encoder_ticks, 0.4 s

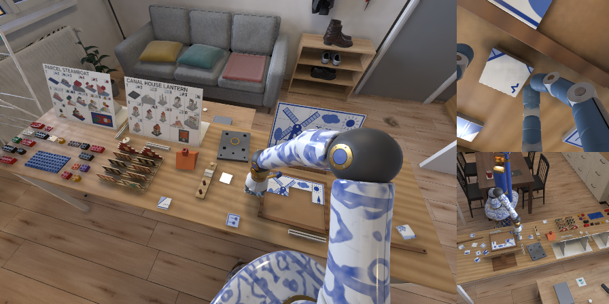R joints -37 46 23 109 -33 31 -127, 311 362 34, 1 0 -100, -87 -50 -1, 40, tips 0 -71 147, 6 2 146, -6 2 146. Torso joints 533. Base. Head 45 54. Camera -8 203 789, 42 42 -81, 71 -71 0
1624,2566,2308,3294,1670,2403,601,40,0,-71,147,6,2,146,-6,2,146,533,0,0,2048,2560,2658

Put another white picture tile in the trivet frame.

1591,2589,2294,3286,1659,2386,632,25,0,-71,147,2,1,144,-2,1,144,533,0,0,2048,2560,2658
